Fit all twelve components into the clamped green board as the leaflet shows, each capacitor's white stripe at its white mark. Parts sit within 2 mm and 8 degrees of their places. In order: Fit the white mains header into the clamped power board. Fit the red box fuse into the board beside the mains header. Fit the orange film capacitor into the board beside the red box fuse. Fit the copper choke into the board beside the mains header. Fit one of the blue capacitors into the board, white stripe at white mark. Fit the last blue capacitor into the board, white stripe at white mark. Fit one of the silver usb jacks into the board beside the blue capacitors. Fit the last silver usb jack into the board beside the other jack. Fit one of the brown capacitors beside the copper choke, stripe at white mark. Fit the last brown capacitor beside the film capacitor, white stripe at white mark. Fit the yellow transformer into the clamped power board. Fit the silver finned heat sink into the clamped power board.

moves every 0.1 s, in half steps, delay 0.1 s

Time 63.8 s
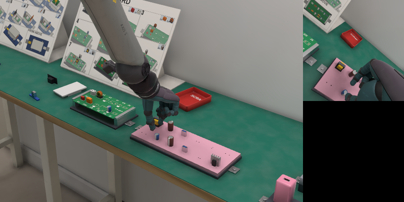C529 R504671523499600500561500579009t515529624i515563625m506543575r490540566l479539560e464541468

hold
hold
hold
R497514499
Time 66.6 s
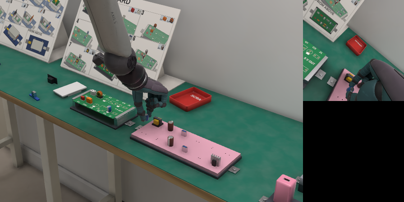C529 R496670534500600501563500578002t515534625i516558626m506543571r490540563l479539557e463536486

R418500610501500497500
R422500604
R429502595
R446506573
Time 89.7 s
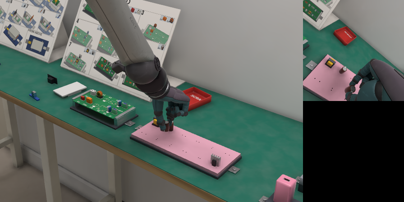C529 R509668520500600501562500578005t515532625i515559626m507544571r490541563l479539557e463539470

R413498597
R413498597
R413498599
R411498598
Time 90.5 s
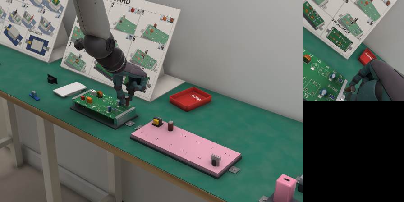C529 R481667552500600500562500578005t515532625i515559626m507544571r490541563l479539557e453530514

R425512581
R440520564
R461522540
R479518522
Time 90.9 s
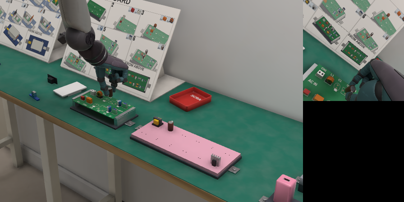C529 R469669567501600501562499578005t515532625i515559626m507544571r490541563l479539557e443531531

R490512508
hold
R497500499
hold
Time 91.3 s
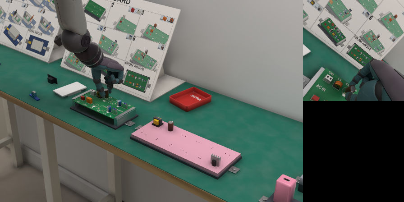C529 R466672570501600501562499578005t515532625i515559626m507544571r490541563l479539557e441534535

hold
R497502499
R497504499500498500500
R499508498
R499508498
R499508498
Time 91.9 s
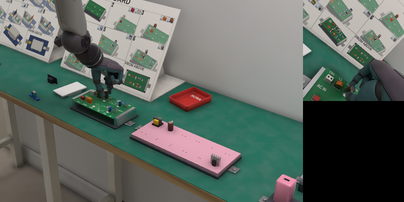C529 R466673570501600501562499578005t515532625i515559626m507544571r490541563l479539557e442535535

hold
hold
hold
hold
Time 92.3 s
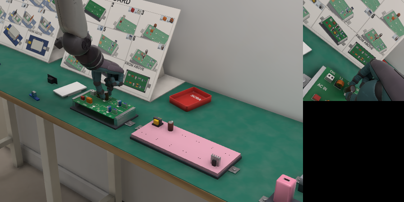C529 R466674570501600501562499579005t515532625i515559626m507544571r490541563l479539557e442536535

hold
R497500497t500503499i500497499m500500499r500500499
Rt500501500i500499500r500500499
Rt500499500i500501500m500500501r500500501
Rt500497500i500503500m500500501r500500501
Rt500495500i499505500
Rt500495500i499507499m500500501r500500501l500500501
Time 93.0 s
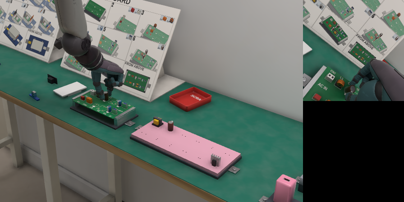C529 R466674570501600501562499579008t515530625i516561626m507544572r490541563l479539557e442536535

Rt500499500i499504499m500500502r500500502l500500502
Ri500502499
hold
R499488498i500499500l500500501
R499476498
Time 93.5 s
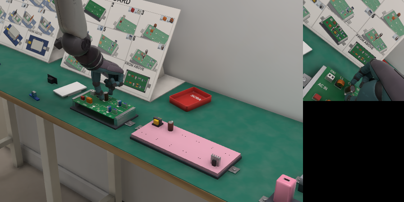C529 R466674570501600501562499579012t515528625i515566625m507544574r490541565l479539559e442536535

R502472495
R509476490i500501500
R529484475i500501500
R550492459500502500500
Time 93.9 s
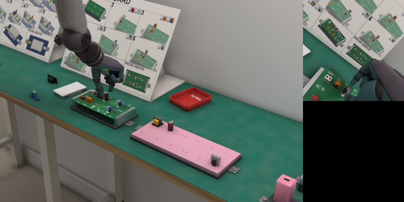C529 R467671569501600501562499579012t515528625i515565625m507544574r490541565l478539560e442533533

R575496441
R591498427
R603498420
R606498417
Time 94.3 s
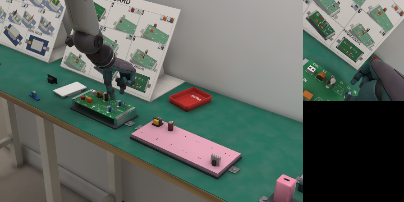C529 R475670563501600501562499578012t515528625i515566625m507544574r490541565l478539560e449533524

R608498416
R606498417501500502500
R606500417
R602500418498502501500
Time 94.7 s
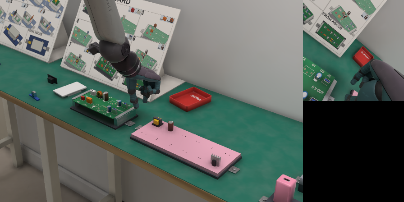C529 R495670548501600501562499578012t515528625i515566625m507544574r490541565l478539560e460535503

R591502427
R572504444
R547504463
R526504478
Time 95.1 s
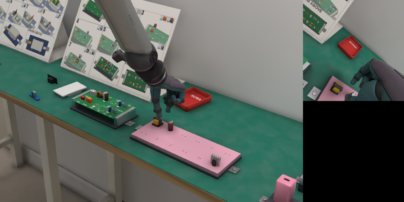C529 R509670538500600500563500578012t515528625i515566625m507544574r490541565l478539560e466543478

R511502489
hold
hold
hold
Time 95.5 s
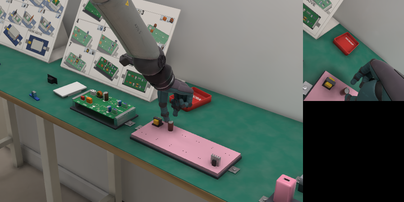C529 R514671534500600500563500578012t515528625i515566625m507544574r490541565l478539560e467547471

R497512499
R497524499
R496534500
R497532499
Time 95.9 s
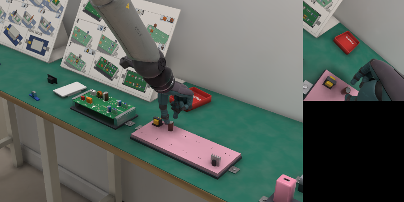C529 R514673534500600500563500578012t515528625i515566625m507544574r490541565l478539560e467548472

R497524499
R497516499t500506500i500495500
R497508499
Rt500506500i500495500
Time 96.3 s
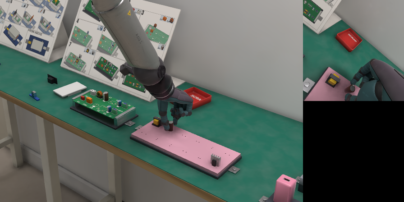C529 R514678534500600500563500578011t515529625i515565625m507544574r490541565l478539560e468552474

Rt500506500i501495500
Rt500503499i500498499
Rt500504499i500497499m500499499r500500499l500500499
R497498499m500499498r500500498l500500498
R497486499m500500497
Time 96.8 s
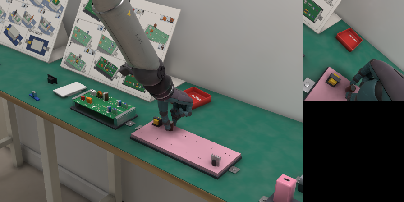C529 R514678534500600500563500578005t515533625i515561625m507544574r490541565l478539559e468552474

R497472499t501503499r500500498l501500498
R496452502500508500500
R490440502500516500500
R480448508501532502500
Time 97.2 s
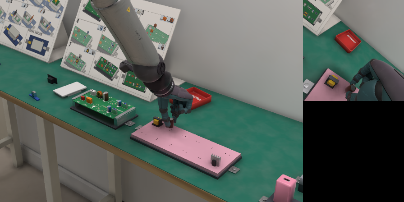C529 R514676534500600500563500578004t515534625i515561626m507544571r490541563l479539557e468549474

R474464511500548500500
R468480516500564500500
R464486517499578498500
R456490520498588496500
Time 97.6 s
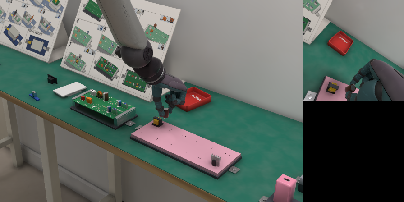C529 R510669536499600500579501561004t515533625i515561626m507544571r490541563l479539557e461535499

R446494522498594496500
R441496525497596497500
R437496526497596497500
R436496529499594498500
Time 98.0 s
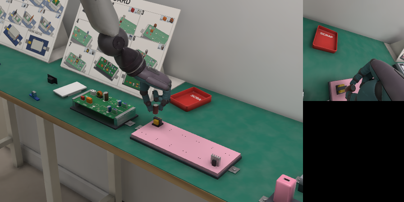C529 R502668539499600500599501514004t515533625i515561626m507544571r490541563l479539557e441535535

R434496534501594497500e252638669
R432496539501598497500e260668626
R429494543499604498500e291666581
R427494539497606497500
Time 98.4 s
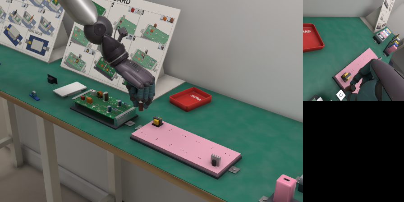C529 R492668544499600501592501461004t515533625i515561626m507544571r490541563l479539557e405552564

R424498536497608499500
R424500532496608500500
R424502532496608502500
R426500531496608502500
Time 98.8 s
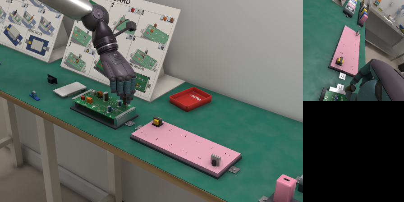C529 R480667551501600501554500416004t515533625i515561626m507544571r490541563l479539557e385572569

R425502529496608502500
R429500527499608503500
R435502525499606503500
R444504521499602503500
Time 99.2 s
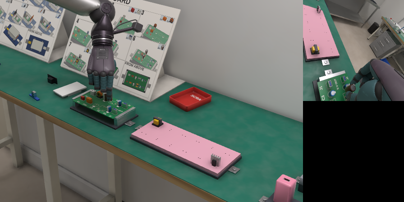C529 R468667557501600500496500400004t515533625i515561626m507544571r490541563l479539557e389575569

R455512517497588503500
R464520513500570504500
R476524506500546504500
R486522502499526503500t499503499i501497499e514526496
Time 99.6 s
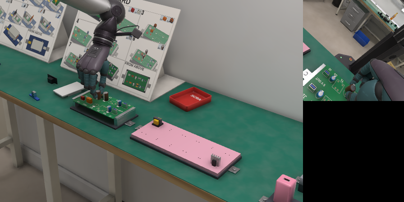C529 R460669561501600499447499415004t515533625i515561626m507544571r490541563l479539557e398574568

R491514499501512502500
hold
hold
hold
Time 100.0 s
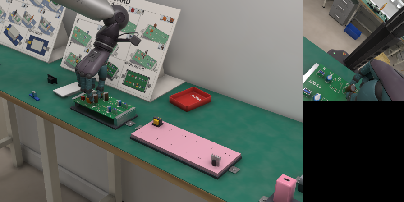C529 R459672562499600499437499422004t514533625i516561625m507544571r490541563l479539557e400577568

hold
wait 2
R499502498500508500500
R501506497500514500500
R501508497500514500500t502503499i500497499
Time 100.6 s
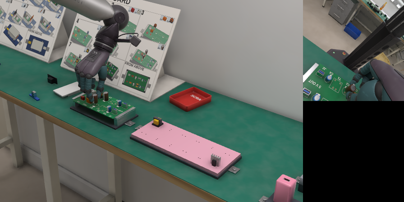C529 R459672562499600499437499423004t514533625i516561625m507544571r490541563l479539557e400577568

R501510497
hold
hold
hold
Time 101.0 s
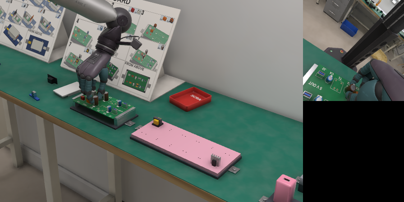C529 R459674561499600499432499427004t515533624i516561625m507544571r490541563l479539557e402578567

R497496499
R497492499
R497492499500492500500
R497496499500484500500
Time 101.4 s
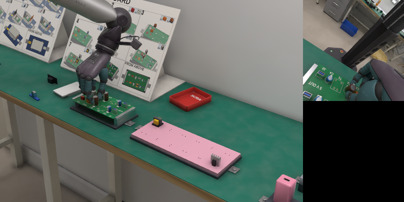C529 R459673562499600499432499427004t516533624i516561625m507544571r490541563l479539557e402577567

R497502499
R497506497
hold
hold
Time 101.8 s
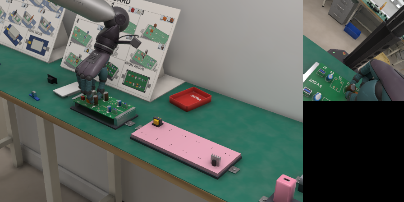C529 R459673562499600499437499422004t516533624i516561625m507544571r490541563l479539557e401577568

hold
hold
R499502498499498498500t499503499
R500504500499496498500t499502500i500498500
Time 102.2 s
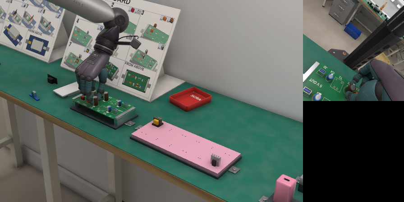C529 R459674561499600499437499422004t516533624i516561625m507544571r490541563l479539557e401578568

R498504501t500501500i500499500
R497502499t501499500i500501500
Rt501497500i500503500
hold
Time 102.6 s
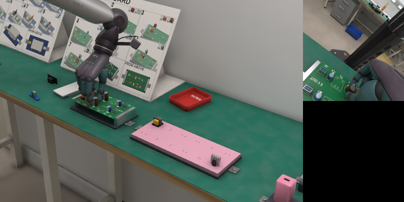C529 R459675562500600499439499421006t515532625i516562625m507544571r490541563l479539557e400578568

hold
Rt500498500m500500502r500500501l500500501
Rr500500502l500500502
R499496498t499499500
R499486498m499500502r500500502l500500502
R499474498
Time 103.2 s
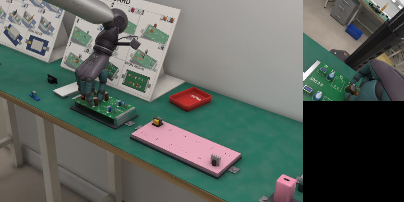C529 R459675562500600499439499421010t516529625i516564626m507544572r490541564l479539558e400578568

R501470497
R507472495t500497500i499503500
R526482485e518500497
R552490474e542512491
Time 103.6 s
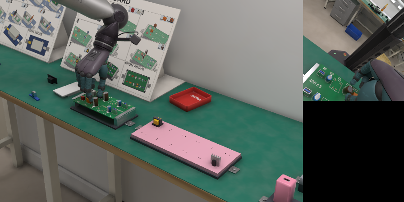C529 R459671561500600499439499421011t515529625i516565626m506544574r490541566l479539560e400576568

R583496459e567522483
R607498451i500501500e591524473
R621498443502502499500e608524463
R627500440e613524453
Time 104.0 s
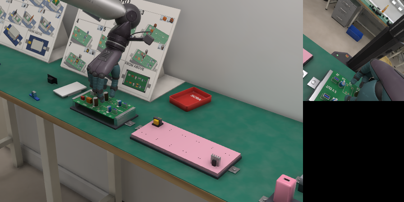C529 R471670556500600499439499421015t515526625i515567626m506544574r490541566l479539560e409578566

R626498439e616526445
R622500440e616530436
R608504448e600532434
R590504456502500499500
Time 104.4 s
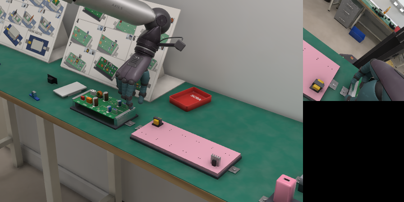C529 R492670547499600499438499422015t515526625i515567626m506544574r490541566l479539560e428582557

R559506471
R532504482
hold
hold
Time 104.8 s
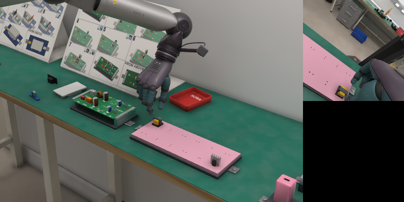C529 R504671541499600500438499422015t515526625i515567626m506544574r490541566l479539560e439586548

R499500498
hold
hold
hold
R497514497
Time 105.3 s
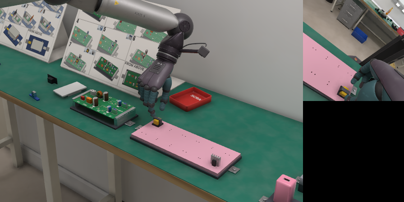C529 R505671541500600500438500422015t515526625i515567626m506544574r490541566l479539560e440586548

R497528497
R497540497
R498538496
R499528498
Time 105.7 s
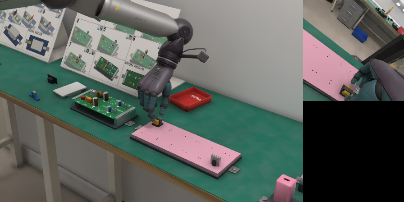C529 R504676541500600500438500422015t515526625i515567626m506544574r490541566l479539560e441588547

R498518496
R497508499
hold
R497500499
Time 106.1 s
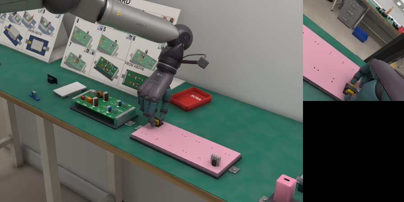C529 R504679541500600500438500422015t515526625i515567626m506544574r490541566l479539560e442591545

Rt500506500i500495500
hold
Ri500494500
Rt500505500i500494500
Rt500503499i500496499
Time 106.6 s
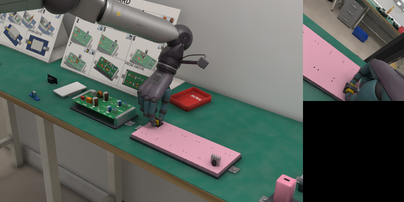C529 R504679541500600500438500422009t515530625i515564626m506544574r490541566l479539560e442591545

Rm500500498r500500499l500500498
Rm500500497r500500498
R497492499r500500497
R497482497l501500498
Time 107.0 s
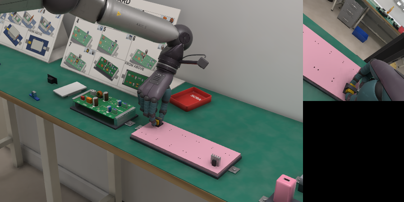C529 R504679541500600500438500422008t515530625i515562626m506544573r490541565l478539559e442591545

R497468499
R498456496
R499450498
R498452496500502500500
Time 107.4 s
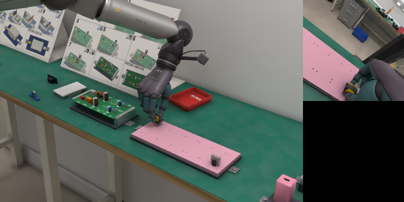C529 R504677541500600500438500422008t515530624i515562626m506544571r490540563l479539557e441588547

R497464499
hold
hold
hold
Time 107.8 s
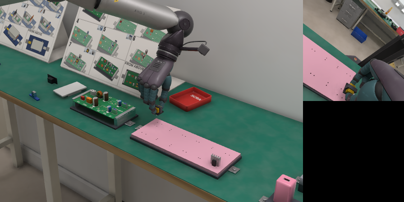C529 R504669541500600500437500422008t515530624i515562626m506544571r490540563l479539556e440584548

hold
R498492496
R497488497499498498500
R496488500499492498500e488502512
R494492500500482500500
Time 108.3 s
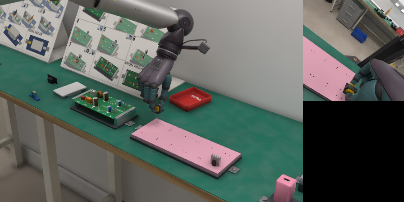C529 R504668541500600500438500422008t515530624i515562626m506544571r490540563l479539556e440584549

R488496503500464500500
R482498503500446500500
R473498509500424500500
R467498509500408500500e383490566
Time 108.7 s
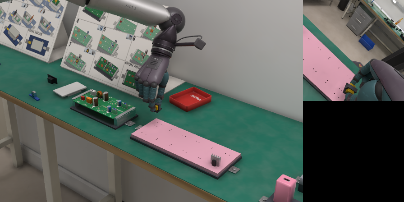C529 R503668541500600500451500413008t515530624i515562626m506544571r490540563l479539556e433583553

R460496513500398500500e363488566
R454496515499394498500
R449496517499394498500
R443498519497394499500
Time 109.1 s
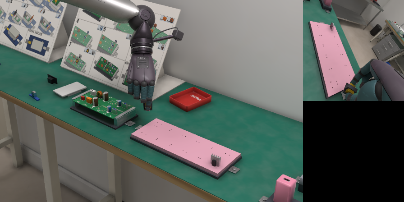C529 R497668544500600501511501401008t515530624i515562626m506544571r490540563l479539556e413581564

R441498520497394499500
R439498521497394499500
R439496521499394498500e417422504
R441498520499394498500
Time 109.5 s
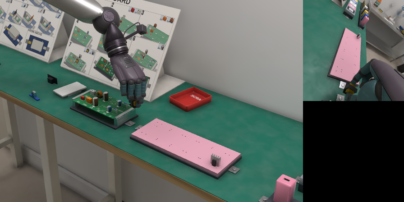C529 R487668548500600500566500425008t515530624i515562626m506544571r490540563l479539556e392573569

R440498518499394498500
R442498516499394498500
R442498518499394498500
R446494522501392497500e657366415
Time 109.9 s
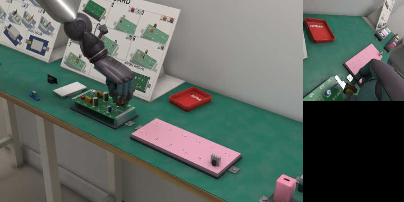C529 R477669550500600499597500475008t515530624i515562626m506544571r490540563l479539556e392552566

R451494527503392497500
R453494528504392498500
R457498522504396500500
R463504515503402501500
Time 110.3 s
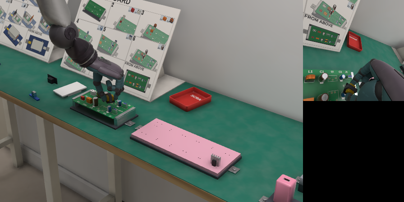C529 R471668554501600499596499528008t515530624i515562626m506544571r490540563l479539556e416534553

R473514509503416501500
R480524504503434501500
R487526501501458502500
R493524499501478502500
